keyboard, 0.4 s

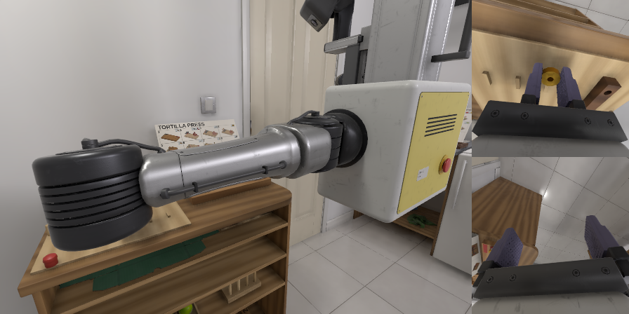R 510 98 1048, 0 100 0, 91 0 -41, 94. L -293 318 518, 0 100 0, -85 0 -53, 25. Base. Camera 367, -1 26 97, 100 2 0

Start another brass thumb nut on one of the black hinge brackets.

L> d26 r22 w84 q21 x25
